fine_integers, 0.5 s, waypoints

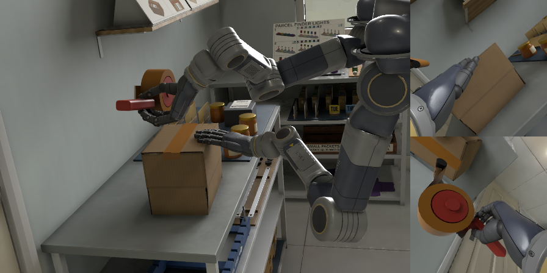R 593 135 380, 100 -2 -1, -1 -2 -100, 16, tips 17 32 124, 25 66 126, 5 61 125, -12 57 120, -28 58 109. L 497 -138 121, 61 -21 -77, -71 28 -64, 29, tips 55 -104 75, 27 -144 96, 4 -153 102, -18 -145 97, -40 -123 85. Base. Camera 168 1149 668, 26 -91 -33, -96 -24 -11
59284,13537,38016,-12221,12188,-12296,1626,1713,3227,12426,2495,6575,12586,457,6131,12484,-1188,5671,11995,-2760,5819,10919,49697,-13842,12132,-14847,21618,-7606,2943,5549,-10391,7459,2721,-14363,9637,414,-15303,10218,-1754,-14516,9739,-4013,-12289,8509,0,0,0

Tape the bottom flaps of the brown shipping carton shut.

60143,3081,44647,-10766,13248,-10685,75,1318,6804,10698,2032,3990,11513,489,5484,12201,-1141,5041,11777,-2752,5803,10914,49666,-13797,11714,-15206,21804,-7541,2691,5542,-10311,7535,2618,-14104,9949,427,-15337,10195,-1748,-14512,9745,-4107,-11291,9456,-10,6,0
